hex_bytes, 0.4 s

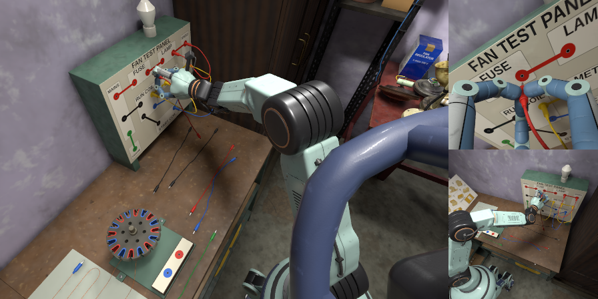R -197 487 701, -86 10 51, 33 86 39, 7, tips 0 -11 129, 11 3 131, -11 3 131. Base. Camera 852, 4 77 63, 100 -5 0

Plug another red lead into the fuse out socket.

80980081A80E7FC804FFF800800800800800800800800800800800800
